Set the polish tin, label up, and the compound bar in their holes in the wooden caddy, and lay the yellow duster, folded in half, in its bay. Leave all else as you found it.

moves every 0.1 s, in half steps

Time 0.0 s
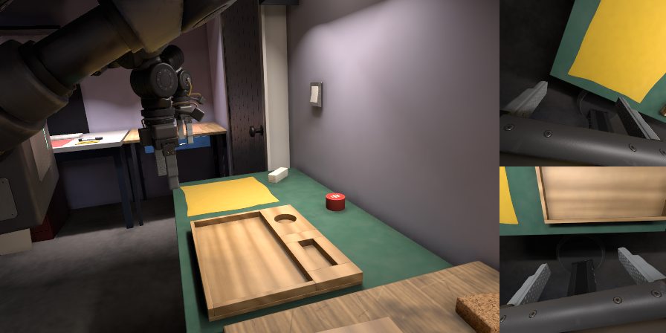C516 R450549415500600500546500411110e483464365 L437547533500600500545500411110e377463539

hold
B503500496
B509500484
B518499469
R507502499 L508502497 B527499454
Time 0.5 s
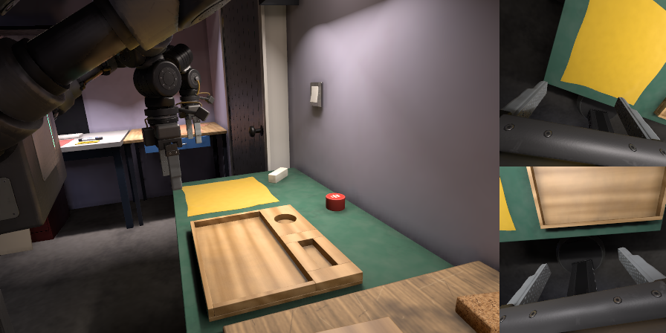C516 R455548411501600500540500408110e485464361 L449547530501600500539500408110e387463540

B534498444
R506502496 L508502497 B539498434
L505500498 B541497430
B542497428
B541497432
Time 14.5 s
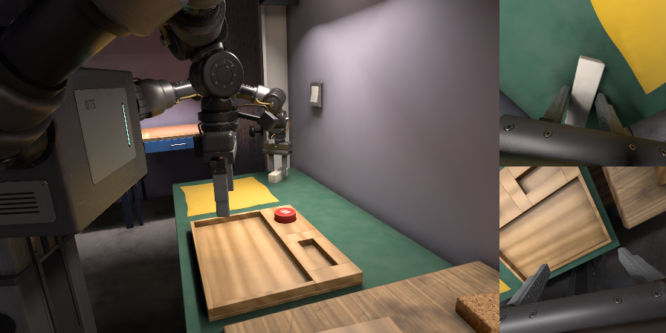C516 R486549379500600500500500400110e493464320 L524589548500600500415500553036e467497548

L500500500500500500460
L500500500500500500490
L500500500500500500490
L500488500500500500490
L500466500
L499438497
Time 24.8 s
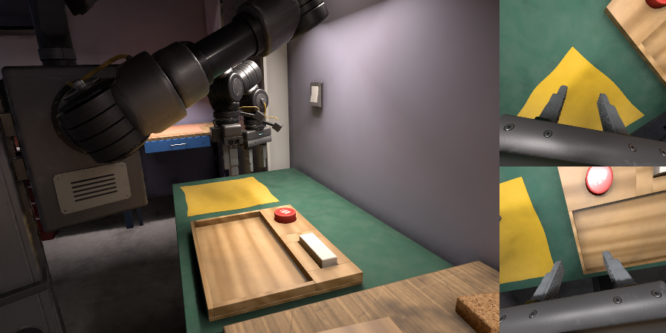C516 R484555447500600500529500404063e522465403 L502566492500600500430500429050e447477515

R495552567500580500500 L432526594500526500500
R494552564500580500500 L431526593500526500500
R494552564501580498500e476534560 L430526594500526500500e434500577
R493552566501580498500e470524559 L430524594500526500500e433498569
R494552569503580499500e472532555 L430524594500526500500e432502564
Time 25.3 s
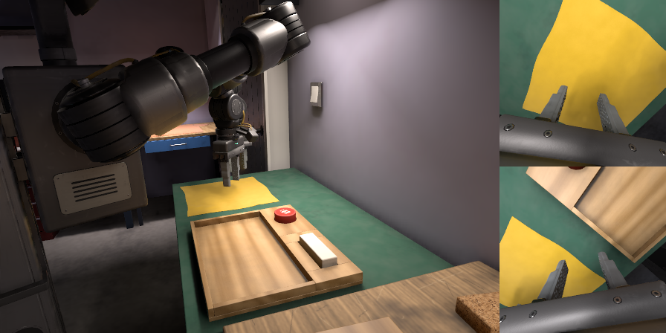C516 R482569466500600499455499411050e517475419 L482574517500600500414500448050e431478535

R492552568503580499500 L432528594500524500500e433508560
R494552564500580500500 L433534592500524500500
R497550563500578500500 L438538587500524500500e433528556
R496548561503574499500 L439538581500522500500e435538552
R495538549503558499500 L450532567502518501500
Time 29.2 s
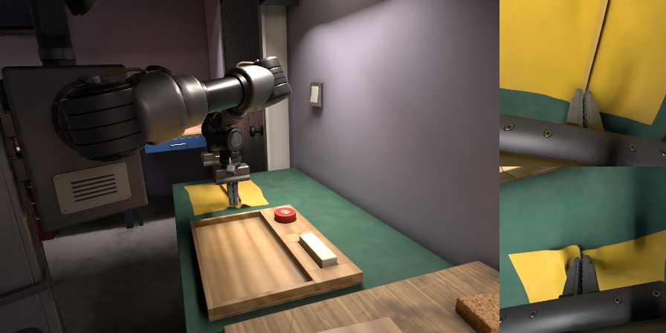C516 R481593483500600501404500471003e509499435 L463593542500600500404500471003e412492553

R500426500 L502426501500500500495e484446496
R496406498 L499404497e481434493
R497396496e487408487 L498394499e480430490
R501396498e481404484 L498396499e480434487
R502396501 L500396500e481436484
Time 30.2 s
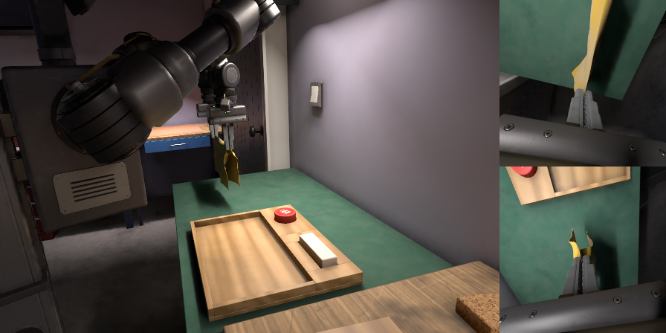C516 R481546483500600501404500471003e502462426 L463546542500600501404501471002e403463546

R502472501 L502472501
R502490501
hold
L500500500
hold
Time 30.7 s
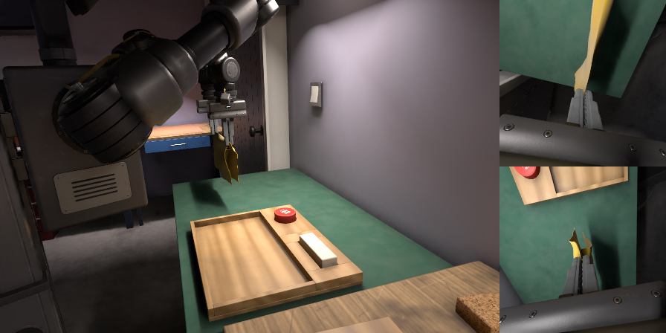C516 R481543483500600501404500471003e501459425 L463544542500600500404500471002e403461545

hold
hold
hold
B499500498
B496500488
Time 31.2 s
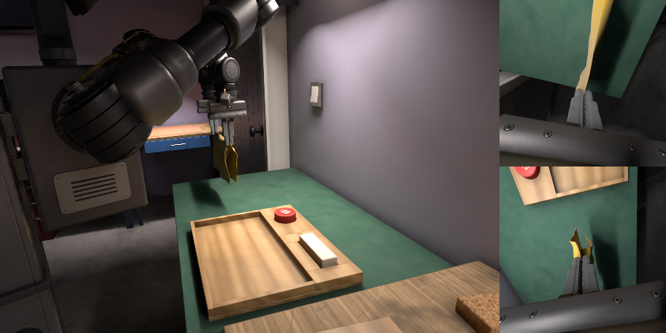C516 R481544483500600501404500471003e501459425 L464544542500600500404500471002e403461545

B491500472
L500498496 B486501456
R502498492 L502496492 B482501444
R502498492500502500500 B479501435
L502498496 B477501431
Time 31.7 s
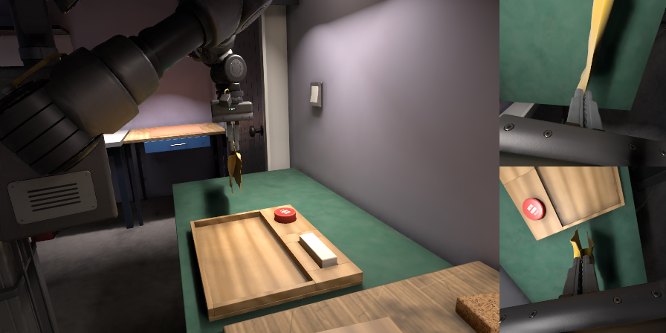C516 R487543460500600500400500491003e496459403 L481544521500600500400500490002e419461537

R498500499 B476501430
B478501435
B481501441
L499500502 B485501454
B490500470
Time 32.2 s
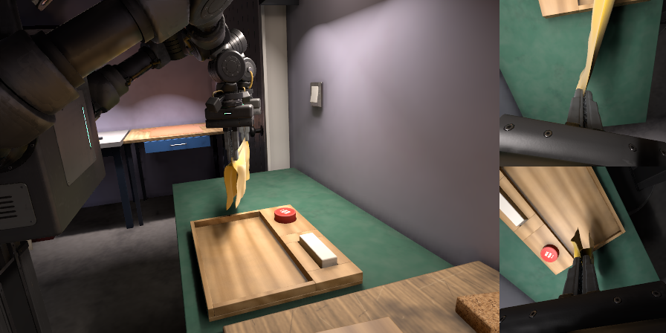C516 R487543433500600501401500512003e483459374 L494543495500600501401500511002e439461523

R500500504 L499502506 B495500486
R498500508 L498502508
hold
hold
R502500496500498500500
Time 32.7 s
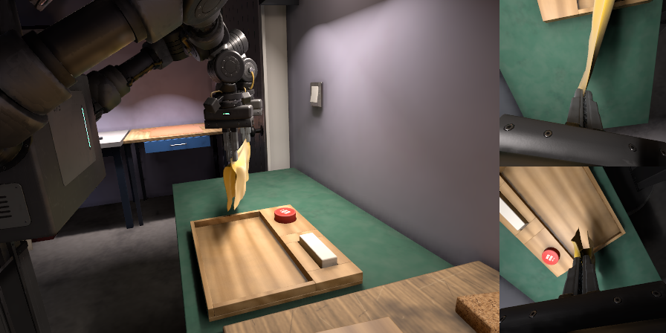C516 R487543433500600500401500513003e481459372 L494544494500600500401500513002e440461521

hold
hold
hold
hold
hold
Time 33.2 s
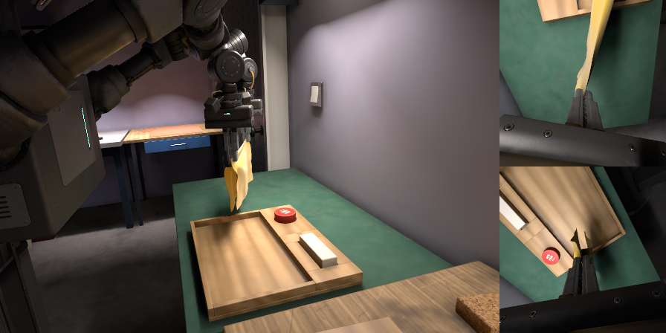C516 R487543433500600500401500512003e481459371 L494544494500600500401500513002e440461521

hold
hold
hold
hold
hold
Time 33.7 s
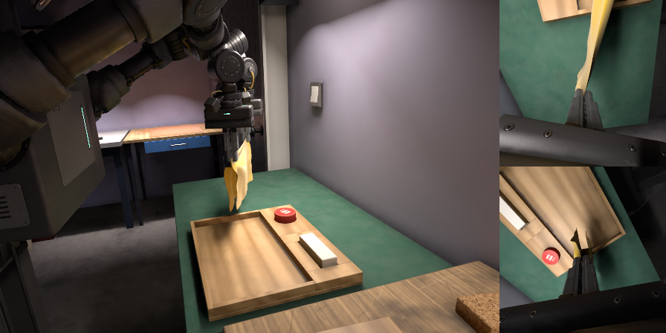C516 R487543433500600500401500512003e481459371 L494544494500600500401500513002e440461521

hold
hold
hold
hold
R512502481500496500500 L504502479500496500500
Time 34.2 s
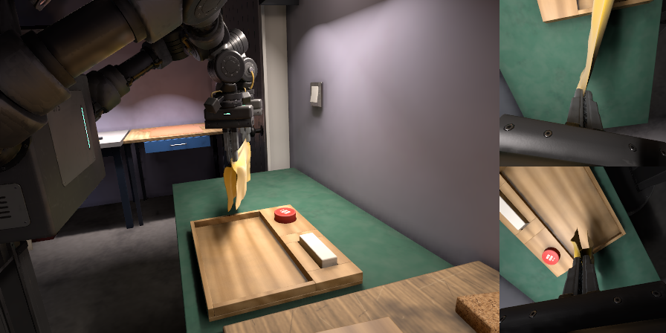C516 R487543432500600500401500512003e481459371 L494544494500600500401500512002e440461521

R527504460500490500500 L507504459500492500500
R542506436500486500500 L511506434500486500500
R551508422500484500500 L514506420500484500500e531494453
R553508417500482500500 L514508415500482500500e532486442
R552508419500482500500 L513508417500482500500e532490442
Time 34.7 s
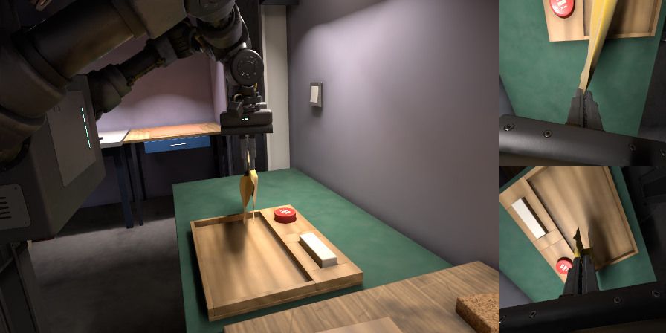C516 R498545416500600501400500499003e486459358 L498545476500600501400500499002e447460512

R551508421498482499500 L512508419500482500500e534502446
R552508419498482499500 L515508418498482499500e534508446
R554508420500482500500 L515508418498482499500
R554508420500482500500 L516508416498482499500
R552508419498482499500 L513508417500482500500
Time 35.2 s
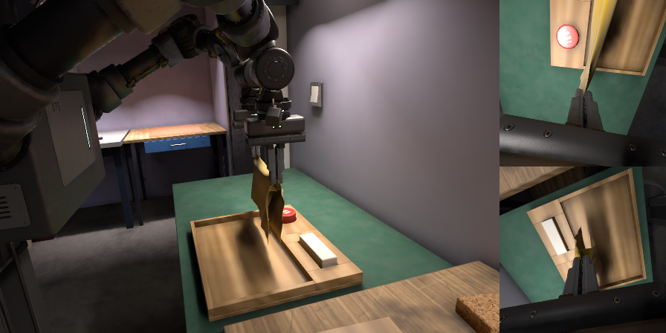C516 R512548396500600500401500483003e489460342 L502548456500600500401500484002e456462498

R550510420498482499500 L512510419500482500500
R539522432500484500500 L506524431499484502500
R524536447500488500500 L500536446500488500500
R506546470 L493546470
R493548487 L487548487498498499500e512524499
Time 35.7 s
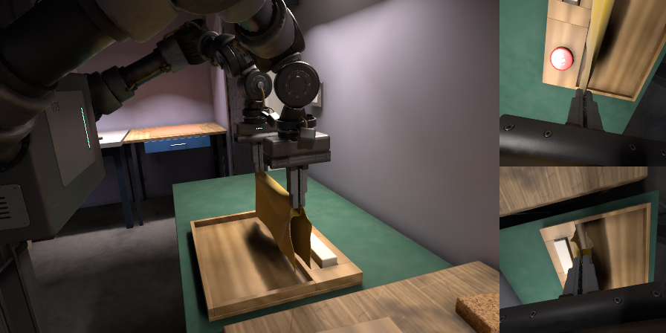C516 R519555382500600500404500473003e491464331 L502555442500600501403500474002e463467487

R476546494 L476548494
R466544492 L467544494
R458544490 L458544490
R454546485e506518483 L453544487
R451548486 L451548486
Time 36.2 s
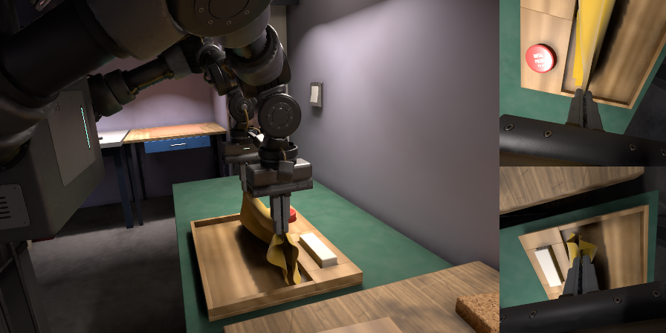C516 R510567380500600500404500473003e493470327 L493567439500600500404500474002e465474489

R449550485 L448548487
R448550487 L448550487
R448548487 L448548487
R446548486 L448550487
R449548485 L448548487
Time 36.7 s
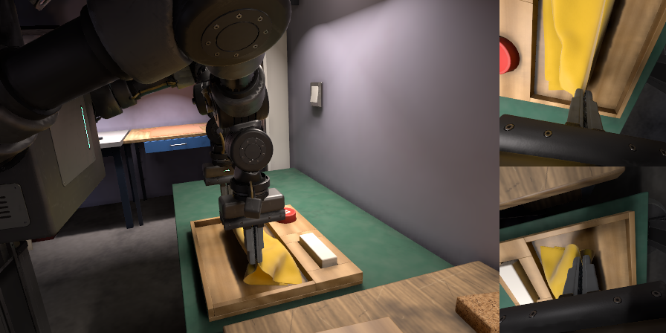C516 R497580376500600500404500473003e495477324 L480580436500600500404500473002e467482490

R449548485 L448548487e511528483
R449548485 L448548487e511528483
R454544488 L454542488e511534483
R464534491 L464534491e510542489
R478520495 L478520495e506532496
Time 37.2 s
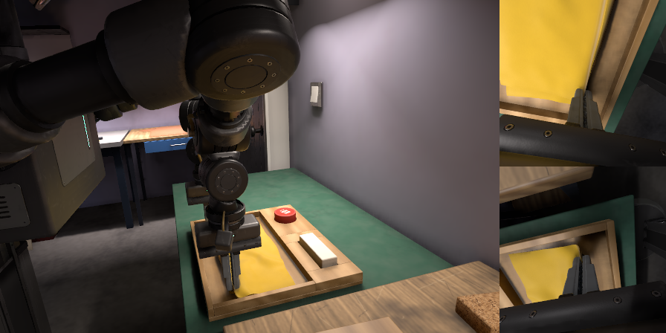C516 R486590373500600500404500473003e498485325 L469590433500600500404500474002e470490487

hold
hold
hold
hold
R500500500500500500513 L500500500500500500514
hold
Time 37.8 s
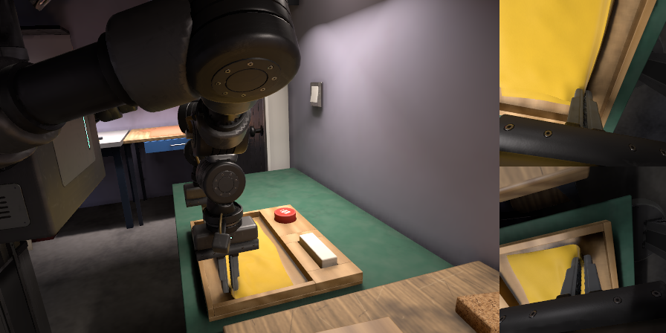C516 R485590373500600500404500473014e498486325 L469590433500600500404500474002e471492487

hold
hold
R499500497 L499500502
R496500487 L489500508
R489498477 L480500517
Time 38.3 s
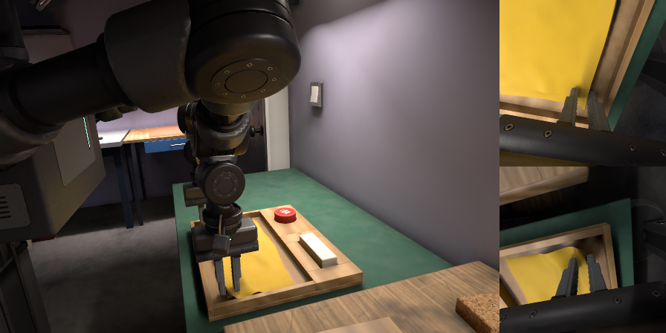C516 R485591372500600500404500473016e498486324 L468590433500600500404500474016e470492487

R485492472 L474494516
R483484476 L474484511
R486468484e488466489 L479466505
R492452494 L488452501
R496448500 L496448500
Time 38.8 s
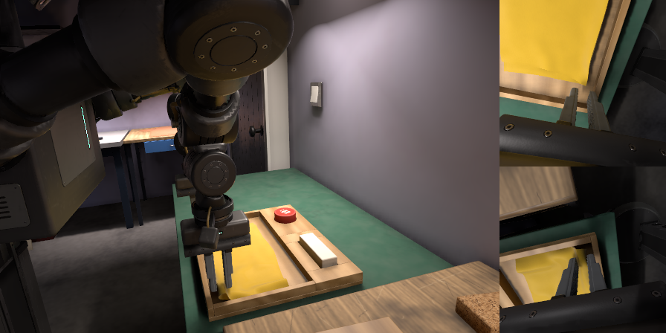C516 R482583368500600500404500473016e495480319 L463583436500600499404500474016e469487490

R497454501 L497454501
R500474500 L500474500
hold
hold
R500500500
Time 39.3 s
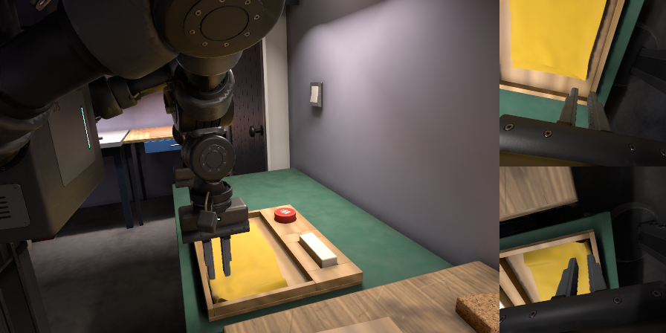C516 R482579368500600500404500473016e494476318 L463578436500600500404500474016e467482491

hold
R500486500500500500540 L499486502500500500540
R504466500500500500540 L504464502500500500540
R509438500500500500540 L509438505500500500540
R511414501500500500540 L511416505500500500540e469428513
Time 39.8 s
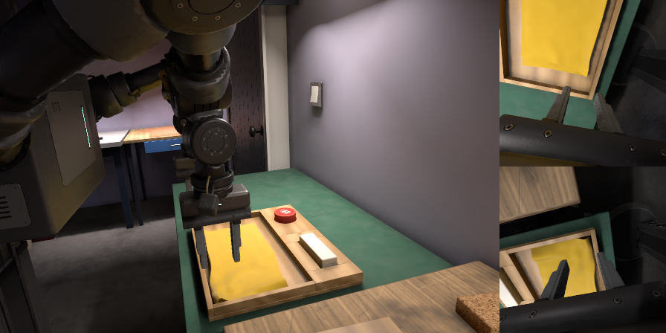C516 R483570368500600500404500473053e491471316 L464570436500600500404500474046e465477492

R510412503500500500540 L509412505500500500540
R508428502500500500540 L507426504500500500540
R506456501500500500535e477466493 L505454503500500500540
R506480501 L506480501500500500528
hold
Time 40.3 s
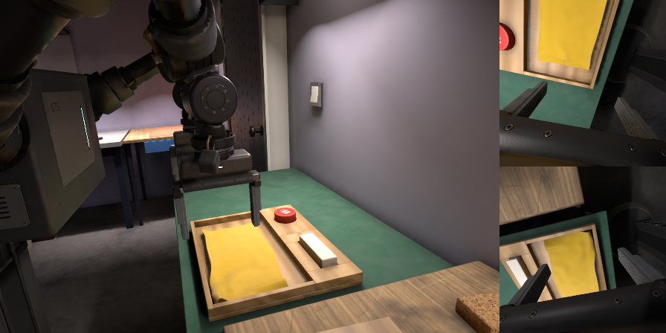C516 R485557368500600500404500473110e484460312 L465557437500600500404500474110e459465495

hold
R498500499
hold
hold
hold
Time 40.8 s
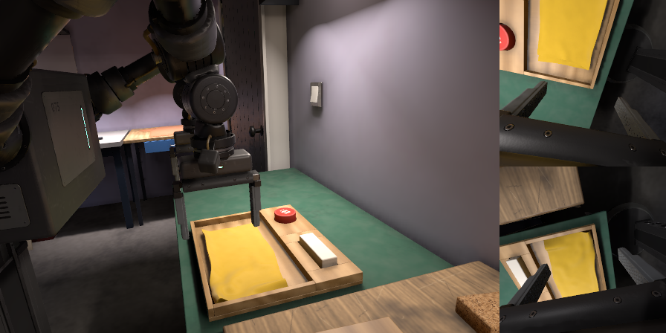C516 R485557368500600500404500473110e484460312 L466557437500600500404500474110e459465495

hold
hold
hold
hold
hold
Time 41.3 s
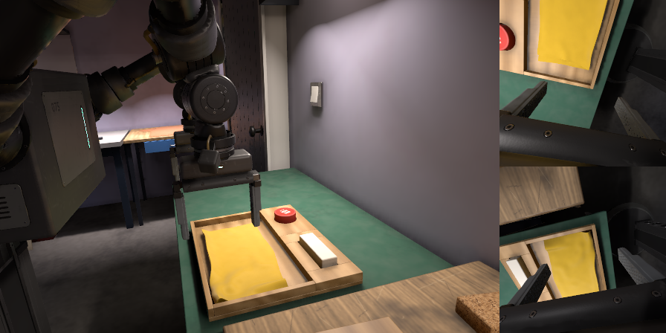C516 R485557368500600500404500473110e484460312 L466557437500600500404500474110e459466495

done
